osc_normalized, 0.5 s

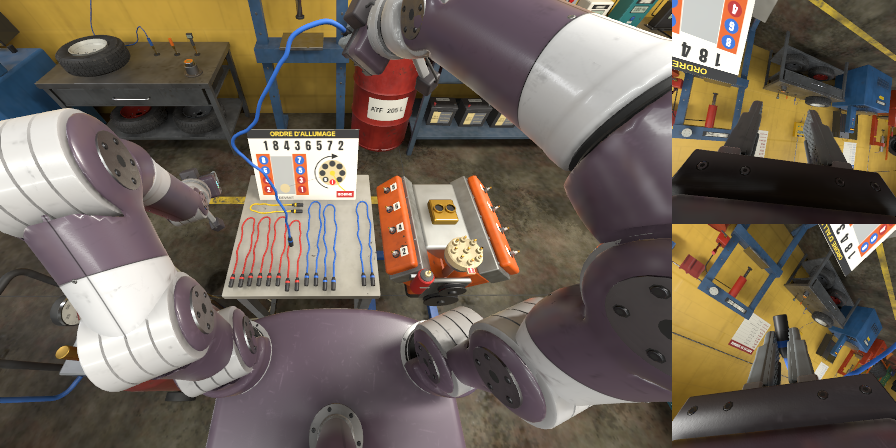R 489 -26 1559, 85 33 -42, -53 52 -67, 14. L 471 356 1239, 78 32 -54, -38 93 0, 50. Base. Head 0 57. Camera 11 1 1742, 54 0 -84, 0 -100 0

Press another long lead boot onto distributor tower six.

[0.028, 0.015, 0.181, -0.040, -0.135, 0.024, 1.00, 0.000, 0.000, 0.000, 0.000, 0.000, 0.000, -0.07, 0.000, 0.000, 0.000, 0.000, 0.000]
